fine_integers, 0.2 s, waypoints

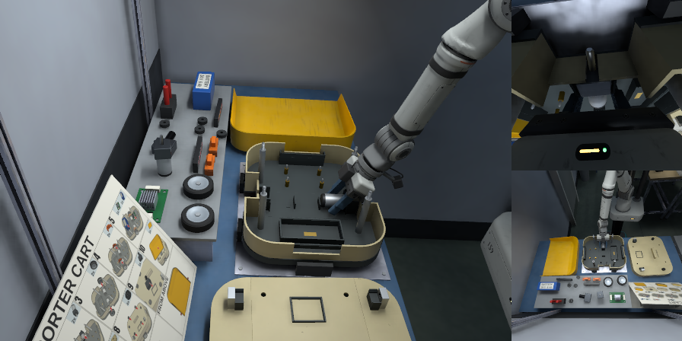R 520 -159 42, 48 8 -87, -14 99 1, 49. Base. Camera 644 647 769, 8 -77 -63, -99 -14 6
51997,-15927,4243,-1791,26245,605,4928,0,0,0

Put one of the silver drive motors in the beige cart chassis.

51758,-15932,4668,-1796,26315,627,4026,54,0,-1
